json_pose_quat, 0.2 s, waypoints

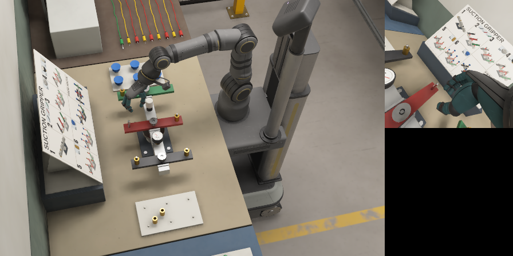R 477 89 998, -1 8 -100, 98 20 1, 28, tips 13 19 105, 20 60 105, 5 60 105. Base. Camera 602 1211 2491, -17 -54 -82, -97 23 5
{"arm": {"position": [0.477, 0.089, 0.998], "rotation": [0.029, -0.630, -0.775, -0.029], "gripper": 0.028, "thumb": [0.013, 0.019, 0.105], "index": [0.020, 0.060, 0.105], "middle": [0.005, 0.060, 0.105]}, "base": [0.000, 0.000, 0.000]}

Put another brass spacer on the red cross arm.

{"arm": {"position": [0.462, 0.157, 0.993], "rotation": [0.042, -0.666, -0.743, -0.042], "middle": [0.005, 0.059, 0.105]}}
